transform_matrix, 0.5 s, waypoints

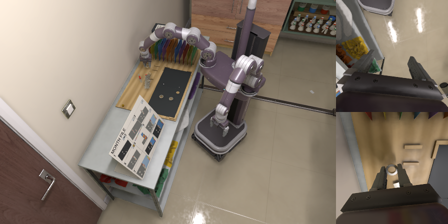R 322 -616 62, -9 -9 -99, -63 77 -1, 31. L 403 228 114, 0 0 -100, 0 100 0, 94. Base. Camera 1134 679 1482, -35 -47 -81, -74 67 -6
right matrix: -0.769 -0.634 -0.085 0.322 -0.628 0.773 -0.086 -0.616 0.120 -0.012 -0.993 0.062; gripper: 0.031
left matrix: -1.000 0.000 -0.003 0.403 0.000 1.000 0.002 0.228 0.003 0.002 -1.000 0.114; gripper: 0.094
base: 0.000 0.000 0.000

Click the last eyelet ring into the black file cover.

right matrix: -0.769 -0.633 -0.089 0.321 -0.629 0.774 -0.077 -0.424 0.118 -0.003 -0.993 0.086; gripper: 0.000
left matrix: -1.000 0.000 -0.003 0.403 0.000 1.000 0.001 0.228 0.003 0.001 -1.000 0.114
